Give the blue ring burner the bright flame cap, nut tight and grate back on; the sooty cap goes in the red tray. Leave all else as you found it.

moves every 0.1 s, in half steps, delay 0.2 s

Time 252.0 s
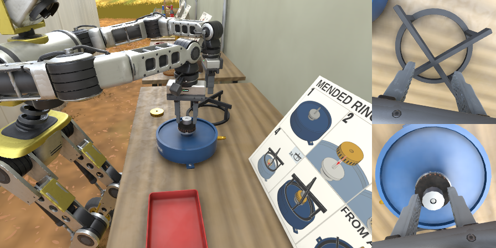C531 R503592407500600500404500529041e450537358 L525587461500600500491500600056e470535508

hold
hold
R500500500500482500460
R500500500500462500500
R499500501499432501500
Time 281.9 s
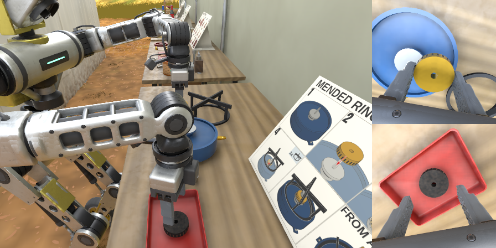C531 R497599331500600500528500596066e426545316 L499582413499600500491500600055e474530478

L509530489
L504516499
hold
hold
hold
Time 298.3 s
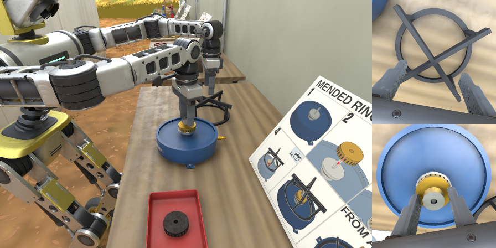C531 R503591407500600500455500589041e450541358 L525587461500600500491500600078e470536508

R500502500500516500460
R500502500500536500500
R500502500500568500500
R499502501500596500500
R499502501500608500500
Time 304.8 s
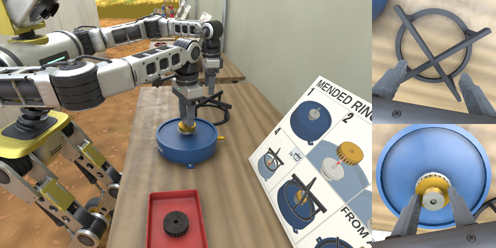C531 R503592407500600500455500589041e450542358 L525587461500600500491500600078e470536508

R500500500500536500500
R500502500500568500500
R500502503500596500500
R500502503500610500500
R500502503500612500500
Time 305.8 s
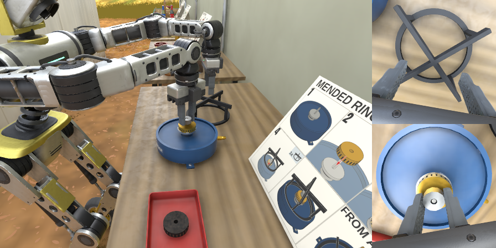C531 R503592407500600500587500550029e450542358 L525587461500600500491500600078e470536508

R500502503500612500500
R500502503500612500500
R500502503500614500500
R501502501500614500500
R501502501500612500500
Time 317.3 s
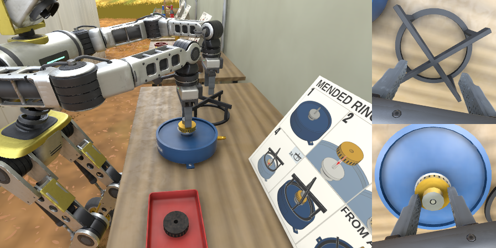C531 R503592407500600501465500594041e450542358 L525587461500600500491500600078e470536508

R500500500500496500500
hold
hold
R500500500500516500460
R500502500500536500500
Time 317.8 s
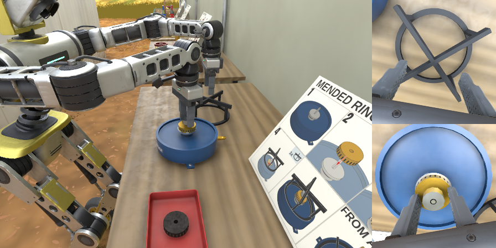C531 R503592407500600500455500589041e450542358 L525587461500600500491500600078e470536508

R500502500500568500500
R500502500500596500500
R500502500500610500500
R499502501500612500500
R499502501500612500500
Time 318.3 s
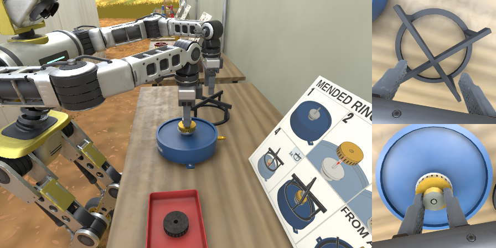C531 R503592407500600500521500598029e450542358 L525587461500600500491500600078e470536508

R500502503500612500500
R500502503500612500500
R500502503500612500500
R500502503500612500500
R500502503499612499500
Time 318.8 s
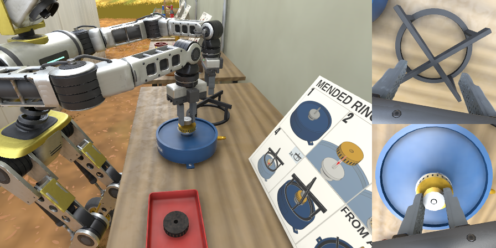C531 R503592407500600500595500531029e450542358 L525587461500600500491500600078e470536508

R501500501499614499500
R501500501500614500500
R501500501500612500500
R501500501500612500500
R501500501500612500500
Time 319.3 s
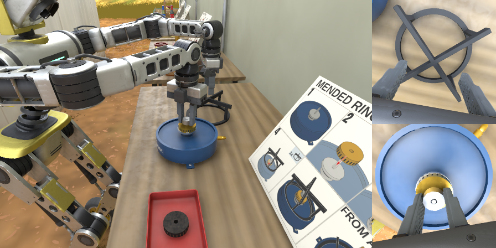C531 R503592407500600500574500433029e450541358 L525587461500600500491500600078e470536508

R501500501499612499500
R501500501499614499500
R501500501499614499500
R501500501499612499500
R501500501500614500500
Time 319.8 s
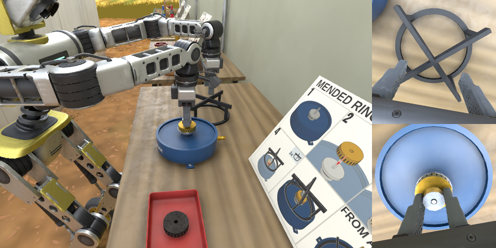C531 R503592407500600500480500402029e450541358 L525587461500600500491500600078e470536508

R501500501500614500500
R501500501500612500500
R501500501500614500500
R500500500500478500500
hold
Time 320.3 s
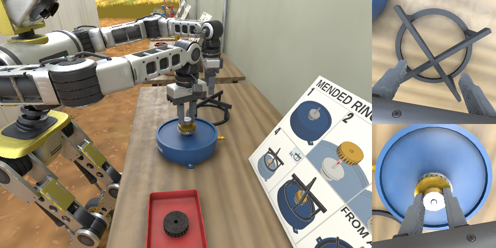C531 R503592407500600500406500467030e450540358 L525587461500600500491500600078e470536508

R501500499
R501500499500494500500
hold
R501500499500502500500
R501500499500514500500
R501500499500528500500
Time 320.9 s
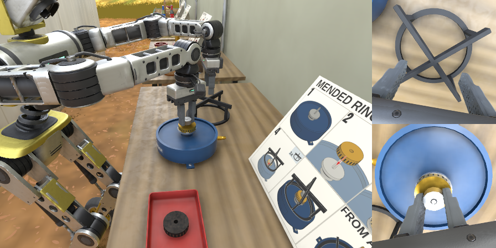C531 R503592407500600500420500440027e450540358 L525587461500600500491500600078e470536508

R500500500500536500500
R500500500500536500500
R500500500500522500500
R501500499500510500500
hold
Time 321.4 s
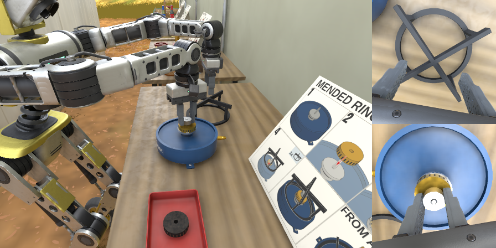C531 R503592407500600500409500459028e450540358 L525587461500600500491500600078e470536508

hold
R500500500499504501522 L500518500500500500478
L500536500
L500550500
R500496500 L500554500
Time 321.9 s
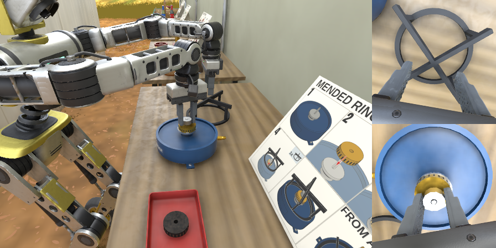C531 R503592407499600500408499461050e450540358 L525591461500600500491500600056e470537508

R500480500 L500546500
R499462499 L500532500
R489460483 L499516499
R479468459
R468482433
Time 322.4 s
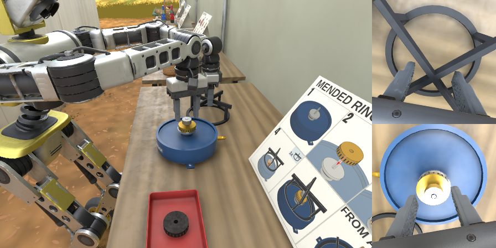C531 R502586405499600500408499461050e450537357 L525601461500600500491500600056e471542508

R456494416
R452500409500500500500
R452502409
R452504409
R452504409
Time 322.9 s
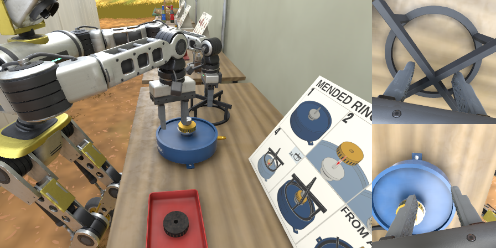C531 R491584384500600500408500461050e440536333 L525601461500600500491500600056e471542508

R452504409
R452502409
R455502412
R458502418
R466502435
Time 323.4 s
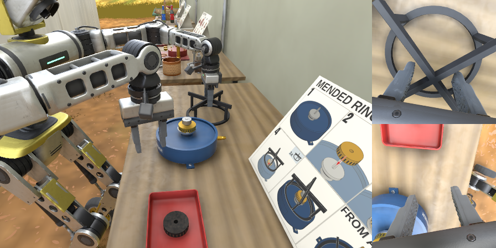C531 R479585359500600500408500461050e423539314 L525601461500600500491500600056e471542508

R475502455
R489502477
hold
R500500500
hold
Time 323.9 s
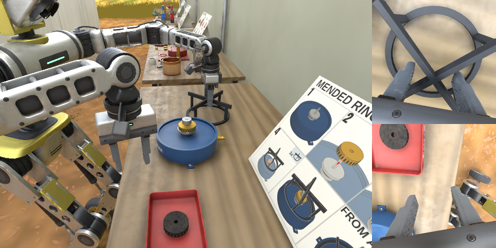C531 R473585349500600500408500461050e415540308 L525601461500600500491500600056e471542508

L500500500500500500460
L500500500500500500460
L500500500500500500460
L500500500500500500490
L500498500500500500490
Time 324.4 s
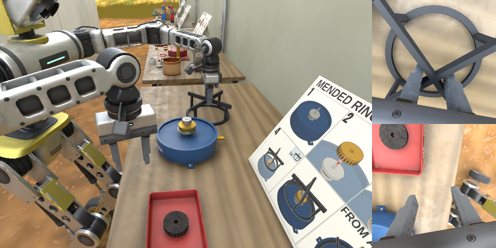C531 R473585349500600500408499461050e415540308 L525601461500600500491500600031e471542508

L500478500500500500490
L500452497
L497420486
L489402472
L482404453
L475418438
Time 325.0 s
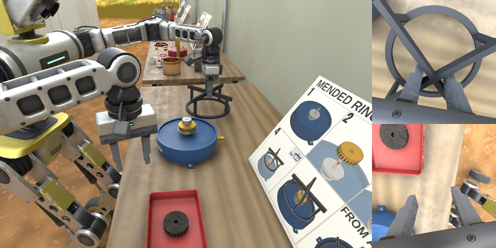C531 R473585349500600500408499461050e415540308 L524587458500600500491500600031e471536507

L469436424
L465450414
L462464408e506474443
L461474404e503478441
L461482404e504484434
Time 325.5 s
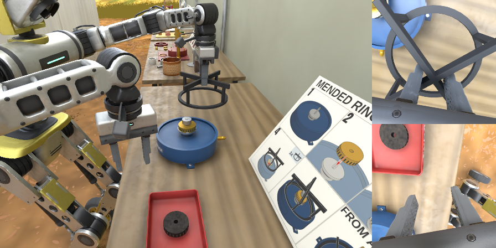C531 R473585349500600499408499461050e415540308 L516572437500600500491500600031e473528494

L461490404e502488431
L462506408
L465522416
L473544436
L482558459
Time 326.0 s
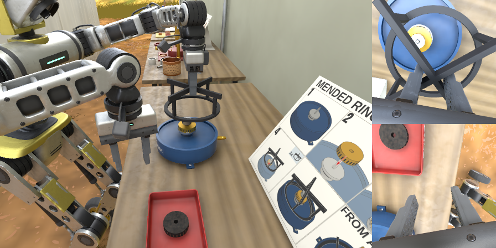C531 R473585349500600500408499461050e415540308 L506572412500600500491500600031e473526476

L492556480
L497542494
L500520500
hold
hold
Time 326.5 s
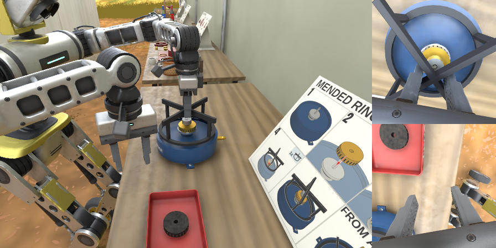C531 R473585349500600500408499461050e415540308 L503585406500600500491500600031e474532473

hold
L499496501
L499498501
L500502500
L501504501
L500506500
L499506501
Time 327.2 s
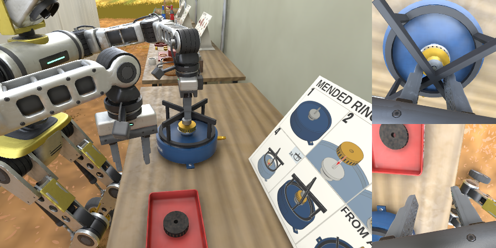C531 R473585349500600500408499461050e415540308 L503586407500600500491500600031e474533473

L499506501
L500506500
hold
hold
L499498501
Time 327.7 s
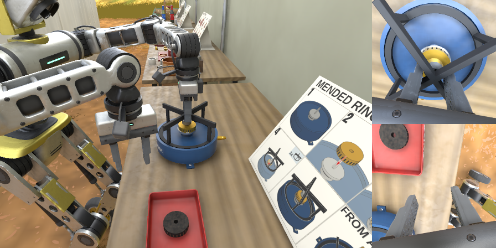C531 R473585349500600500408499461050e415540308 L503588407500600500491500600031e475534473

hold
L500498500
L500502500500500500539
hold
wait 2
L500490500
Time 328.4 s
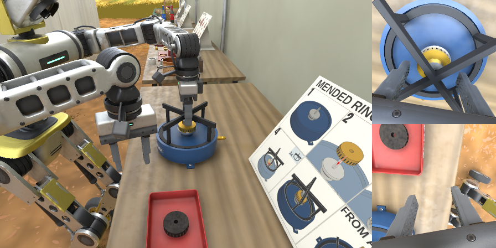C531 R473585349500600500408500461050e415540308 L503589407500600500491500600070e475534473

L500470500
L499454504
L496448513
L491456534
L487470561
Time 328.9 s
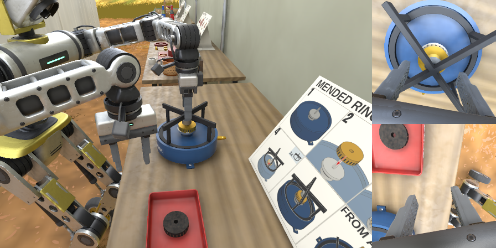C531 R473585349500600500408500461050e415540308 L503580408500600500491500600070e474530474

L483482582
L480488593
L479492595
L479492598e477494593
L479492595
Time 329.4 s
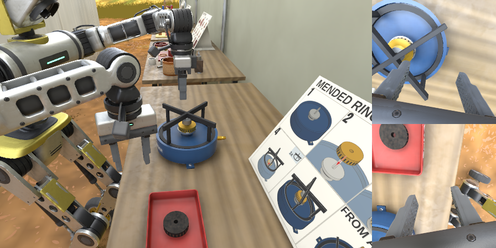C531 R473585349500600500408500461050e415540308 L498575429500600500491500600070e472528496

L479494592
L483494579
L487496558
L493498533
L497500514
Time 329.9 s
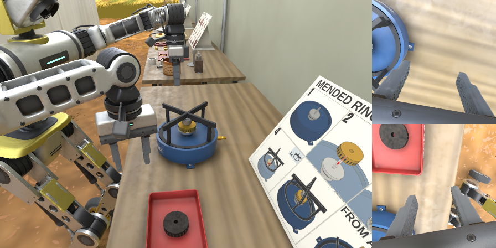C531 R473585349500600500408500461050e415540308 L493573451500600500491501600070e464529517

hold
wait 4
L501500499
hold
hold
hold
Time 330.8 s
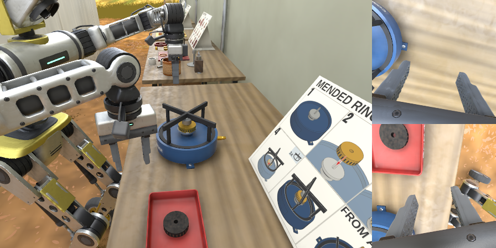C531 R473585349500600500408500461050e415540308 L493573453500600500491500600070e464529518

hold
hold
hold
hold
hold
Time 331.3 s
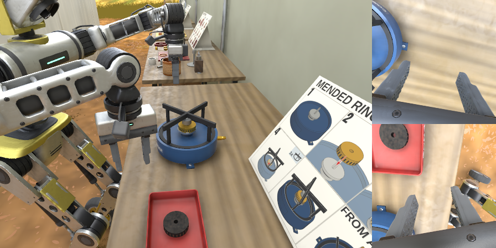C531 R473585349500600500408500461050e415540308 L493573453500600500491500600070e464529518

hold
hold
hold
hold
hold
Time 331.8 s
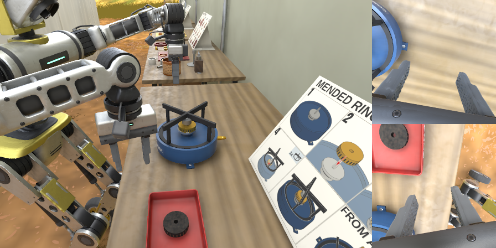C531 R473585349500600500408500461050e415540308 L493573453500600500491500600070e464529518

done
